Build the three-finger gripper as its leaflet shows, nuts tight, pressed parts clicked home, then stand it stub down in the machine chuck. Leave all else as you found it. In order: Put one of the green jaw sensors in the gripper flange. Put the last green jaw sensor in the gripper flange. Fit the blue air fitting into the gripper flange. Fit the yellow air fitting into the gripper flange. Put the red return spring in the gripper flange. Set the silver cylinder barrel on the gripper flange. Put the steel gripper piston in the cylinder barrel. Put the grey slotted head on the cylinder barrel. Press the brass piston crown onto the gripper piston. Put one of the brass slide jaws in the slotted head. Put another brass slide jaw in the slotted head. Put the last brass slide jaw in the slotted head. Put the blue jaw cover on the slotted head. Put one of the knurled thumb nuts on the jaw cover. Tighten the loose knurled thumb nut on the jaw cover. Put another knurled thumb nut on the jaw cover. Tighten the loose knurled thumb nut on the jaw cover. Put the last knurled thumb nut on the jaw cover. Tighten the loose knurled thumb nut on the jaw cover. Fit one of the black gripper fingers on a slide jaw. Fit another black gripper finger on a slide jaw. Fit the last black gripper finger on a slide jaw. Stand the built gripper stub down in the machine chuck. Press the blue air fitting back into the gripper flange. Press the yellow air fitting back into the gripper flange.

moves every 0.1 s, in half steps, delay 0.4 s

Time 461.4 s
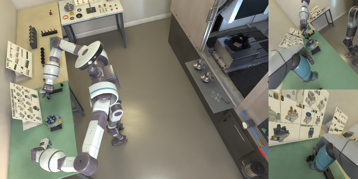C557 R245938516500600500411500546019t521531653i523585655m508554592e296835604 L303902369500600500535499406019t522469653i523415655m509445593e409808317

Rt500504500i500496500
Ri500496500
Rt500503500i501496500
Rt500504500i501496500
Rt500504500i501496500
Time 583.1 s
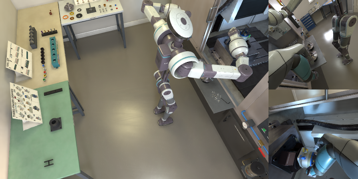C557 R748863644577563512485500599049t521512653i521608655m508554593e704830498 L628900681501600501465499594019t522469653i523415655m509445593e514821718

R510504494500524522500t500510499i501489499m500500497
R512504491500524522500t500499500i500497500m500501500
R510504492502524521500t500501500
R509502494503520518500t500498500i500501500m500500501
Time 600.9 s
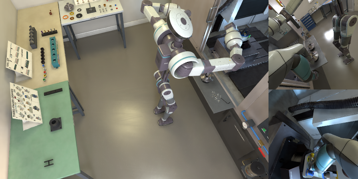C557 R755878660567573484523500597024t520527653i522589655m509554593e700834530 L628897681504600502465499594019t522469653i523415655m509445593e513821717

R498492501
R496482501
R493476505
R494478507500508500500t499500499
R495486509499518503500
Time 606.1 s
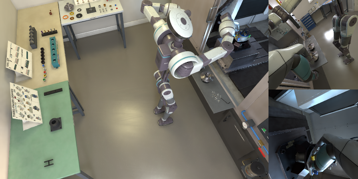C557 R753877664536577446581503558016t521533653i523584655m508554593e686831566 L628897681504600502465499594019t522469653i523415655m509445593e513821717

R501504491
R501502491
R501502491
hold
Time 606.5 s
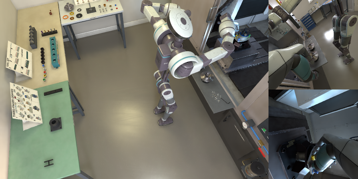C557 R752877663536577447581502558016t521533653i523584656m508554593e687831565 L628897681504600502465499594019t522469653i523415655m509445593e513821717

hold
hold
R503502497
R502502499
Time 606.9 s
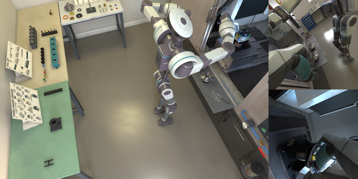C557 R752877662536577447581502558015t521533653i523583655m509554593e688831563 L628897681504600502465499594019t522469653i523415655m509445593e513821717

R503502501499500498500
R501500502503500497500
R501500502504502494500
R500498500504502494500
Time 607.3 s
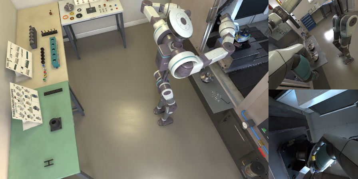C557 R752877662536577447581502558015t521533653i523583655m509554593e688831563 L628897681504600502465499594019t522469653i523415655m509445593e513821717

R498498501503500497500i500501500
hold
hold
hold
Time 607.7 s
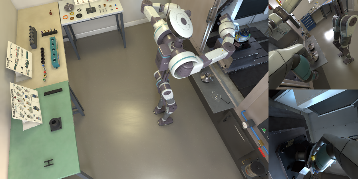C557 R752877662538577448582499557015t521533653i523582655m509554593e688832563 L628897681504600502465499594019t522469653i523415655m509445593e513821717

R500500500
hold
R497498499
R497498497
R498500494
R500500494
R498502494
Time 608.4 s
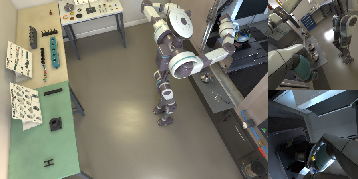C557 R752876663539577449582497558015t521533653i523583655m509554593e688832562 L628897681504600502465499594019t522469653i523415655m509445593e513821717

R498500494
R498500494
R498500494
hold
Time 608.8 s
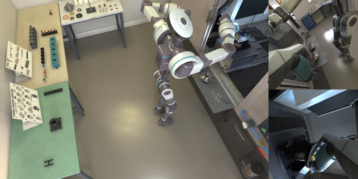C557 R751876662539577449582497558015t521533653i523583655m509554593e689832561 L628897681504600502465499594019t522469653i523415655m509445593e513821717

R499502496
R499500496
R499500496
hold
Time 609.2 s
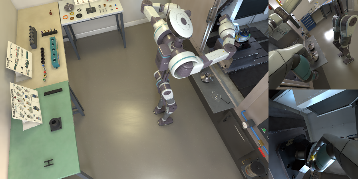C557 R751876661539577449582497558015t521533653i523583655m509554593e689832560 L628897681504600502465499594019t522469653i523415655m509445593e513821717

hold
hold
R499496503
R497492503
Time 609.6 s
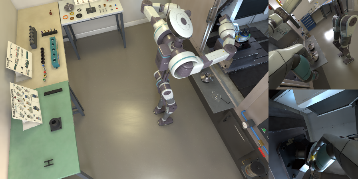C557 R750876660539577449582497558015t521533653i523583655m509554593e690832559 L628897681504600502465499594019t522469653i523415655m509445593e513821717

R491482506504502499500
R486476508508506499500e503476501
R481478506513512501500e506468498
R475486503519516503500e504482494
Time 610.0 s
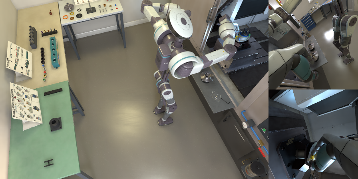C557 R750876660539577449582497558015t521533653i523583655m509554593e690832559 L628897681504600502465499594019t522469653i523415655m509445593e513821717

R473496502521516504500e505502491
R475492502522516502500e506494489
R477492501520516501500e507484491
R481492501515514500500e504486494
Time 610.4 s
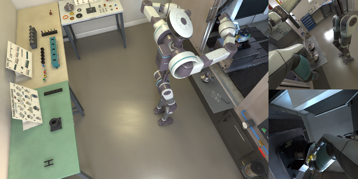C557 R748871661537579452584494554015t521533653i523583655m509554593e690828559 L628897681504600502465499594019t522469653i523415655m509445593e513821717

R487498501509508501500
hold
hold
hold
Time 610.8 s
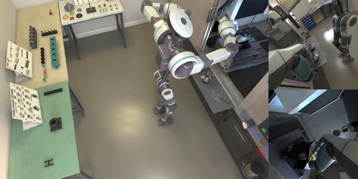C557 R742870662531587461590487542015t521533653i523583655m509554593e692826557 L628897681504600502465499594019t522469653i523415655m509445593e513821717

R500500500504504500500t500496500i499504500e500496500
R497500499510508503500t500492500i499507500e502490495
R497500497514512503500t500490500i499510500e505486491
R496504495515512505500t500489500i499511500
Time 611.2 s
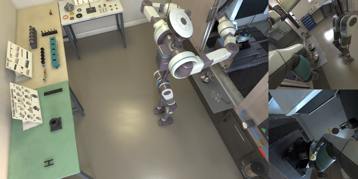C557 R740870662529588464591486538015t521533653i523583655m509554593e692826556 L628897681504600502465499594019t522469653i523415655m509445593e513822717

R498504494514512503500t500489500i499511500
R498502494516514502500t500488500i499511500
R497502497516514502500t500488500i500511500e504508488
R495504498516512502500t500488500i500511500e506494487
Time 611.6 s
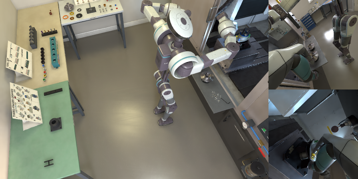C557 R740870662526591468593485533025t521526653i522589655m509554593e693824555 L628897681504600502465499594019t522469653i523415655m509445593e513821717

R494502496516512502500t500489500i500511500e507484486
R496502495515512500500t500489500i500511500
R496504495515514500500t500489500i500511500
R496506495515514500500t500489500i500511500
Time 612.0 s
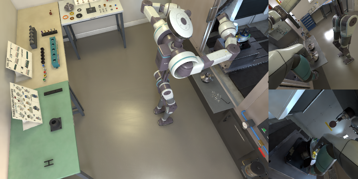C557 R739871661522595476596483522046t521513653i521603655m508554593e694827553 L628897681504600502465499594019t522469653i523415655m509445593e513821717

R497504497515512500500t500489499i500510498
R497502497515512500500t501492498i501507498e504510488
R496502495514512498500
R496502495512510497500
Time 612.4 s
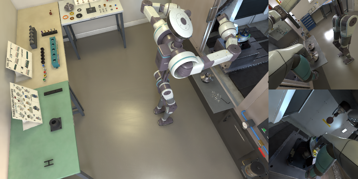C557 R738872661520597486598482511068t521498653i521618655m508554593e695826550 L628897681504600502465499594019t522469653i523415655m509445593e513821717

R497504497508506499500
R499502498504504500500
R500502500502502499500
hold
